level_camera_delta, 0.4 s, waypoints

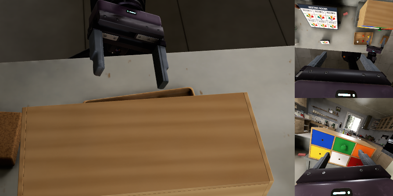R -4 542 462, 11 0 -99, -91 -40 -10, 93. L 257 270 533, 0 100 0, -99 0 -11, 110. Camera 754, 3 79 61, 100 -4 0

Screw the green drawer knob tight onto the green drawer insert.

R497500525500500501517 L500500500500500500500
